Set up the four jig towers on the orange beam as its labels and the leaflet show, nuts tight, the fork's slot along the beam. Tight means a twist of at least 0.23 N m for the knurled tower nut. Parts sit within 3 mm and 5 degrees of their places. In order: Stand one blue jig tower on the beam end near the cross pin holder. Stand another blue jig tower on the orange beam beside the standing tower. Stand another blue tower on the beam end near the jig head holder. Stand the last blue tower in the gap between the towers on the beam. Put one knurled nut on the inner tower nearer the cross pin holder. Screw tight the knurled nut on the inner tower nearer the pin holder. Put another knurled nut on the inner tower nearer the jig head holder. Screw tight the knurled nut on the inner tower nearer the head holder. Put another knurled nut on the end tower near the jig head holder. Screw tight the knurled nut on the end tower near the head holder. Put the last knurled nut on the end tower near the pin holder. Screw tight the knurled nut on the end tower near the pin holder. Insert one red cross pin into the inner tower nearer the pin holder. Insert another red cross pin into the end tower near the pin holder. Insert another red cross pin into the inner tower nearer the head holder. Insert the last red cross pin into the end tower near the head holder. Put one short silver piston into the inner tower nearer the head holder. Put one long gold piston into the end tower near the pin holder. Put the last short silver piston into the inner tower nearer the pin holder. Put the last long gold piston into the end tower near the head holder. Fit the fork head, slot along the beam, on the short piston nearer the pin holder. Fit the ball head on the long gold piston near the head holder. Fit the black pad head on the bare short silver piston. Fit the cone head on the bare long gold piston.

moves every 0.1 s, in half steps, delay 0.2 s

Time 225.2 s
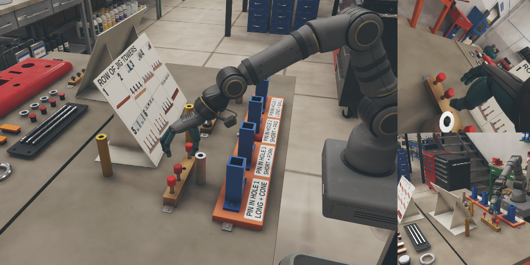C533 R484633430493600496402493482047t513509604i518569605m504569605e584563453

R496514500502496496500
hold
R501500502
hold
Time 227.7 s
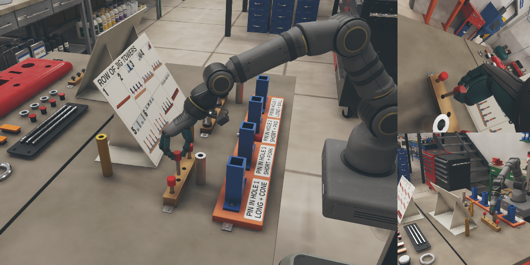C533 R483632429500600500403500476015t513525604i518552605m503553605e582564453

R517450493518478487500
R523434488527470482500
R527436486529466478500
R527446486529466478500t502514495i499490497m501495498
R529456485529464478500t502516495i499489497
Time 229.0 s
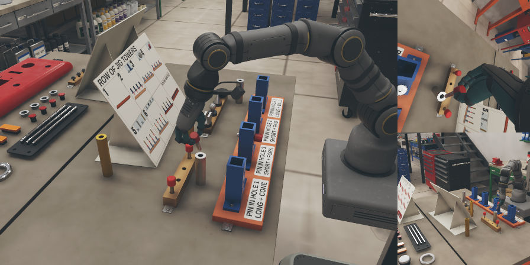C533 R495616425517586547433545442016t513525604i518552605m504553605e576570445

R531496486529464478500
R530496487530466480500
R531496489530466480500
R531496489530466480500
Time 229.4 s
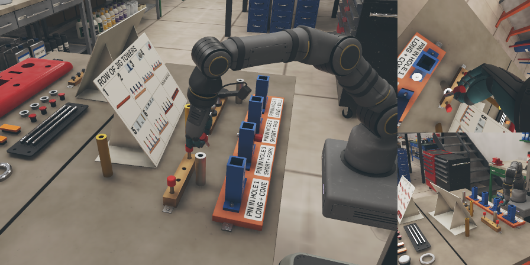C533 R500615422516575564452562439015t513525604i518552605m504553605e574573441

R532496488529466478500
R532496488531466477500
R532496488529464478500
R533498490530464480500
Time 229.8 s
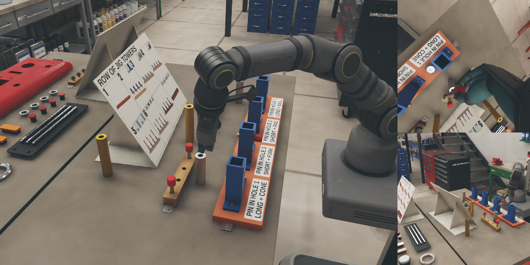C533 R505614421510562578472577443015t513525604i518552605m504553605e573575436

R533496490530464480500
R534496491530466480500
R533496490529466478500t502513496
R533498490529466478500
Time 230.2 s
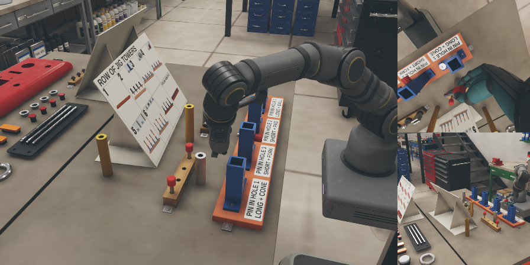C533 R510613419499547588492588453015t513525604i518552605m504553605e575575432

R533498490529466478500
R532498491528468481500
R523498496521476485500
hold
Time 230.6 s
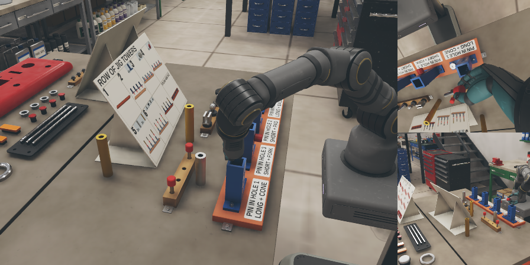C533 R515612417486532594512594469015t513525604i518552605m504553605e577575429

hold
hold
hold
R511500498509490495500
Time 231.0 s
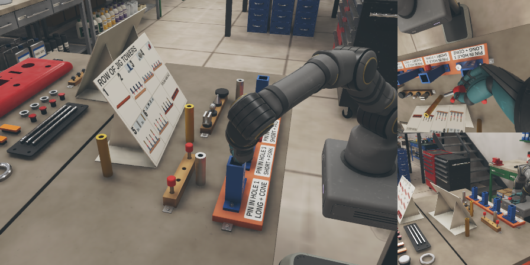C533 R517612416480526594519596477015t513525604i518552605m504553605e578574428

R523500496518478487500
R533502492527468482500
R534504491529466478500
R533506492530466480500
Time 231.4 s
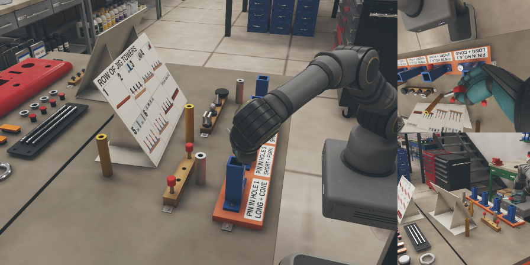C533 R519612415472520594526596487015t513525604i518552605m504553605e580573427

R533508492529466478500
R534510494529466478500
R534512494529466478500
R534514494530466480500
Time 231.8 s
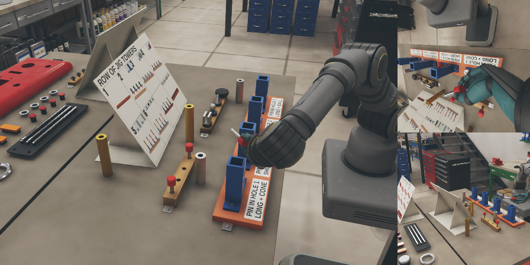C533 R524613414456509589538592509015t513525604i518552605m504553605e583571426

R534516494530464480500
R534514494528464481500
R534514494527466479500
R534516494529466478500
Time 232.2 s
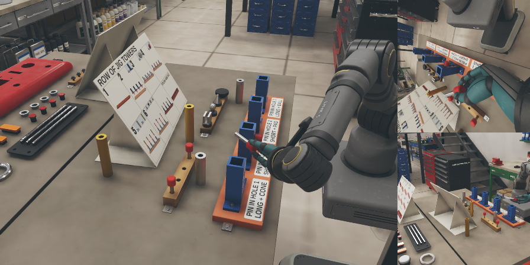C533 R529615412439501579544584533015t513525604i518552605m504553605e587569426

R532516495529466478500t503512496m500495498
R532516495529466478500
R533516497529466478500
R533518497529466478500
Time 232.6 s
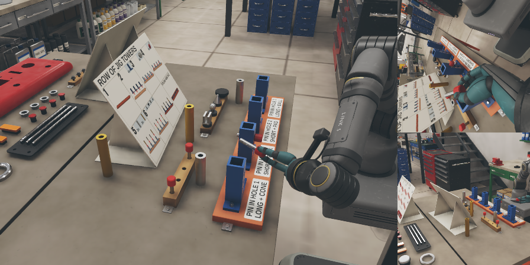C533 R534618410424498565545571554015t514525604i518552605m504553605e590567425

R532520495530466480500
R532528495530466480500
R532538495528466481500
R530564496526468480500
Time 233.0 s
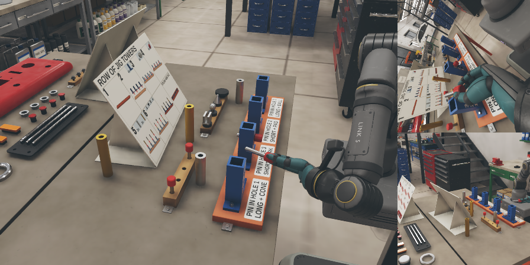C533 R539621408413498549540555573015t514525604i518552605m504553605e592566425

R527590498524470481500t501514495i499491497
R521608499520476483500t501512496e470544462
R512606500516480488500t501514496
R496582505511488491500t501516495i499489497m500495498
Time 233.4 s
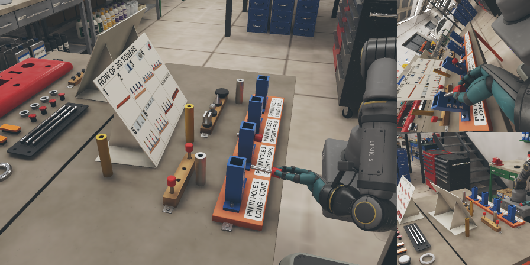C533 R544634407405501533530540587015t514525604i518552605m504553605e591570420

R483552507506492494500t501518494i499488496m500494497
R482526508
Rt501512496i499492497m501496498
hold
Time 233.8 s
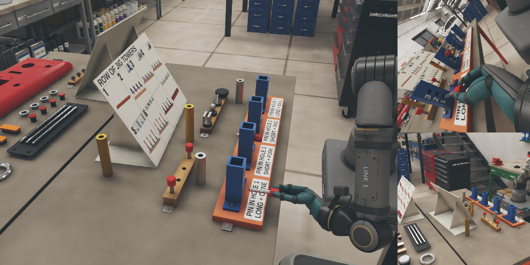C533 R542646407404504527527534590015t514525604i518552605m503552604e587576417

hold
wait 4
R499498503500502504500
R498498504502506508500
R488498507
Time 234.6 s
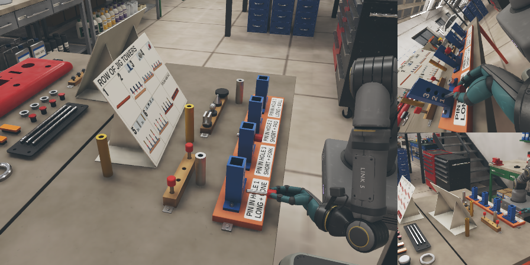C533 R542646407404504527527534590015t514525604i518552605m504553605e586576417

R476498510
R457498514
R445500516
R440498517
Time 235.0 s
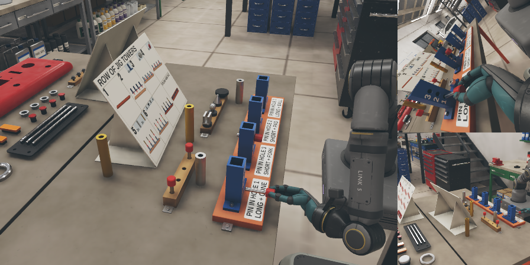C533 R540646408404500530528534590015t514525604i518552605m504553605e585577416

R446500518
R457498514
R468498512
R481498507
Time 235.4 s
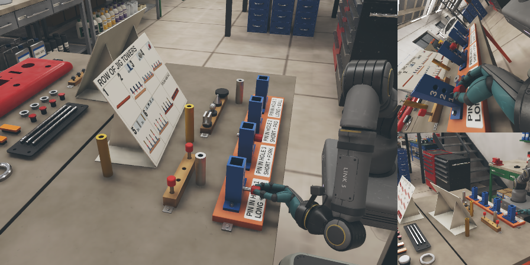C533 R530646411405500530528534590015t514525604i518552605m504553605e583578418

hold
hold
Rt500514496i499490497
Rt500516495i499489496m500494498
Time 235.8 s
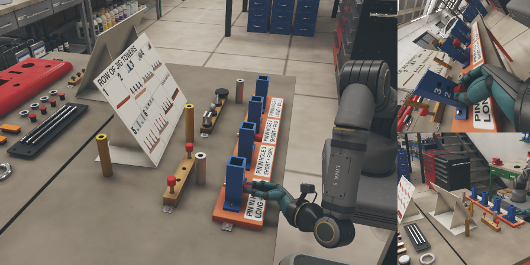C533 R528646412404500530528534590015t514525604i518552605m504553604e582578418

Rt501518494i499488496
Rt501509497i500494498m500497499
R499500503t501500500i501500500m501500500
R501500502t501499500i500501500m500501500
Rt500498500i500502500m500502500
Rt500498500i500502500m500502500
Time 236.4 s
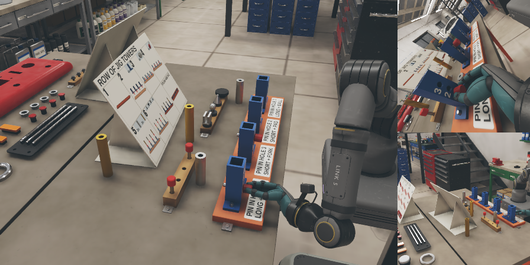C533 R528646412404500529528534590018t514524604i518553605m504554605e582578418

Rt500497500i500503500m500503500
R509496499t500492500i500510500m500508500
R526494494t500488500i500514500m500513500
R534478491
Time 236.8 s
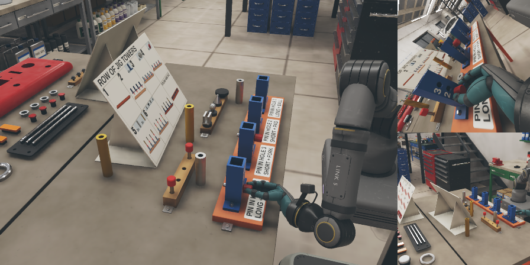C533 R528646412404500529528534590025t513520604i518557605m504558605e582578418

R529458494t499493501
R516428500
R507400500m499501500
R503380501
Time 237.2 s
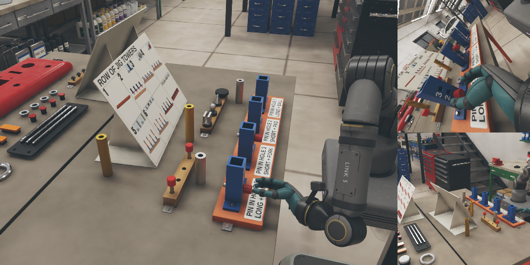C533 R533640410404500529528534590047t513510605i518569605m504569605e586574420

R501370502
R500390504
R499430503
R499468503
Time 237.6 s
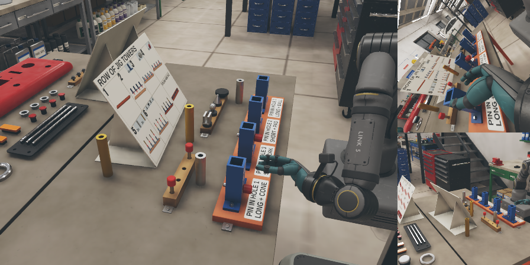C533 R533620410404501529528534590047t513509605i518569605m503569605e593564428

hold
hold
hold
hold
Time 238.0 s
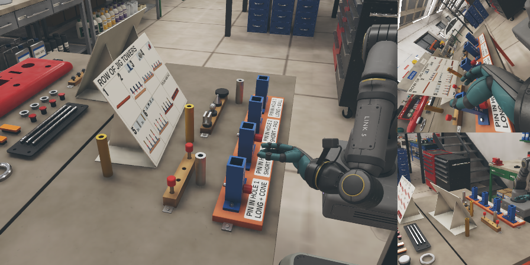C533 R533616410404500529528534590047t513509605i518569605m503569605e595563429

B502506500
B505516500
B509528500
B512539500
B515549500
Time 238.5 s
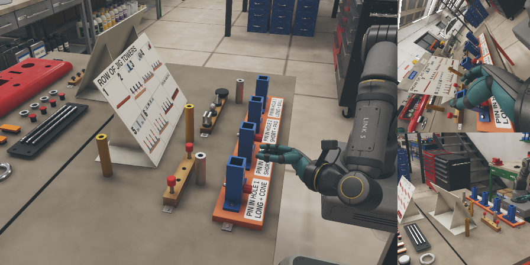C533 R530616405404500529528534590047t513509605i518569605m503569605e591563424

B518556501
B519561501
B520564500
B520565500
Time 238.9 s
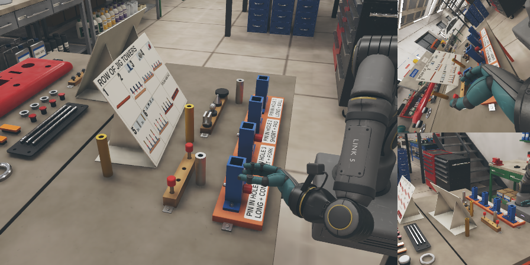C533 R517616385404500529528534590047t513509605i518569605m503569605e578563404

B520564501
B519560501
B517553500
R500498504 B514545500
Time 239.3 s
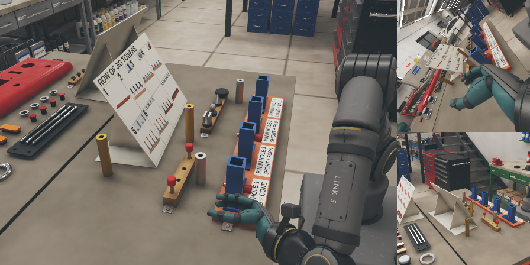C533 R502617362404500529527534590047t513509605i518569605m503569605e563563381

B511535500
B508524500
B504512500
hold
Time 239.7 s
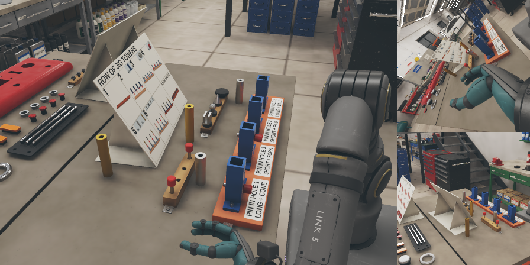C533 R493617348404500529528534590047t513509605i518569605m503569605e555563368

hold
hold
hold
R495502512490512506500
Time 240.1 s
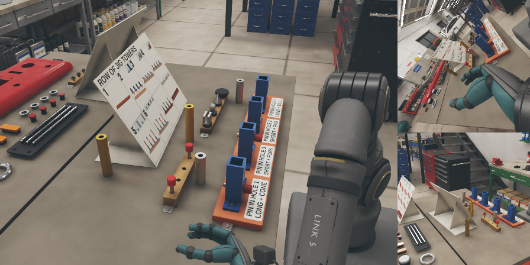C533 R492616348404500529528534590047t513509605i518569605m503569605e554563367

R493506523478522510500
R491508531471532515500
R489510532468536517500
R490508534468536517500
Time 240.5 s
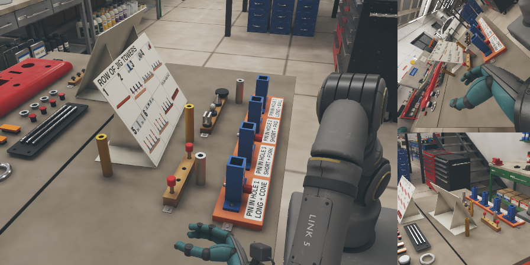C533 R492617351408499538534543584047t513509605i518569605m503569605e553563367

R490508534468536517500
R491508536468536517500
R490508534466536518500
R490508534466536518500
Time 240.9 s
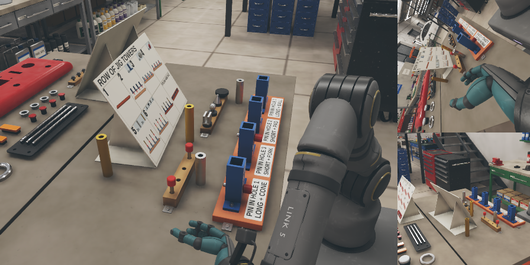C533 R491619356418499557544561566047t513509605i518569605m503569605e551564368

R488506535468536517500
R488506535469536518500
R488506535469536518500
R490506534466536518500
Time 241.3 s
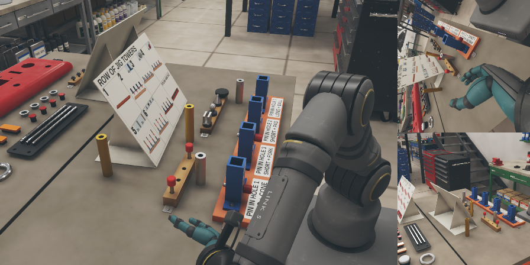C533 R489620362431503572549575544047t513509605i518569605m503569605e549564370

R491506536468536517500
R489506537468536517500
R489506537468536517500
R489506537466536518500
